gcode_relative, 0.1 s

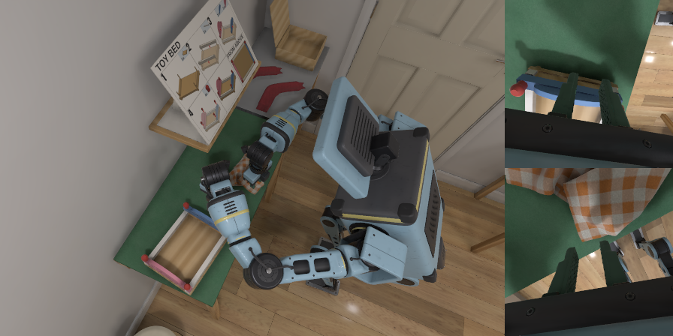R 513 82 856, 0 -1 -100, -31 -95 1, 29. L 595 243 924, 0 -3 -100, -99 13 0, 28. Base. Camera 363 648 1965, 15 -48 -86, -92 -39 6

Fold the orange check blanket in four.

T2 G91 G1 X1.8 Y0.0 Z-0.9 A0.3 B0.0 C-3.9 S28.2
